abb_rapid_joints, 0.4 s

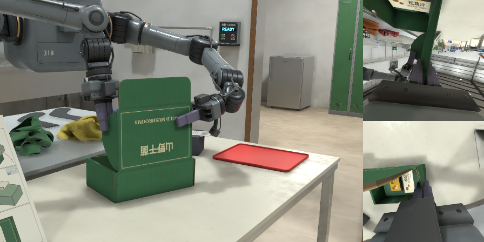R joints 105 27 -106 103 -74 -4 164, 525 -118 201, 25 0 -97, 2 -100 1, 7. L joints 75 39 -93 70 -24 58 49, 590 81 205, -9 -97 -24, 99 -10 4, 12. Torso joints 398. Base. Camera 1584 -776 465, -74 65 -19, 65 76 3
T_ROB_R: MoveAbsJ [104.5,27.5,-106.0,103.4,-74.4,-3.8,164.2], vmax, fine, tool0;
T_ROB_R: g_MoveTo 6.6;
T_ROB_L: MoveAbsJ [75.0,39.1,-93.1,69.9,-23.8,57.6,49.4], vmax, fine, tool0;
T_ROB_L: g_MoveTo 12.1;
Set_torso [398.5];
Set_base [0.0,0.0,0.0];

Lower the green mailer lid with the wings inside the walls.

T_ROB_R: g_MoveTo 27.6;
T_ROB_L: MoveAbsJ [74.6,39.4,-92.6,70.4,-23.6,56.8,49.8], vmax, fine, tool0;
T_ROB_L: g_MoveTo 8.5;
